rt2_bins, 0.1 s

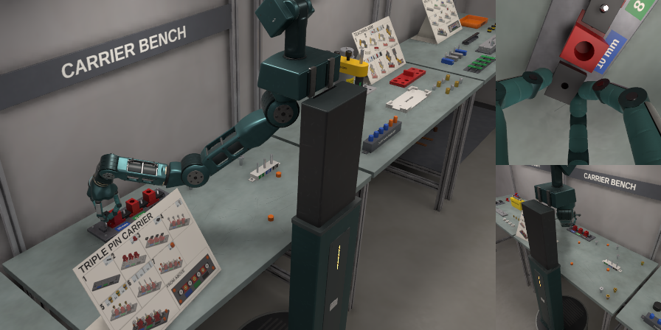R 499 409 71, 1 -1 -100, -100 -1 -1, 21, tips 0 -39 152, 8 4 150, -7 4 152. Base. Camera -856 1192 1174, 57 -64 -52, -75 -66 -1

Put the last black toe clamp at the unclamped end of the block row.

0 128 128 125 128 127 128 245 128 128 128 128 128 128 128 128 128 128 128 128
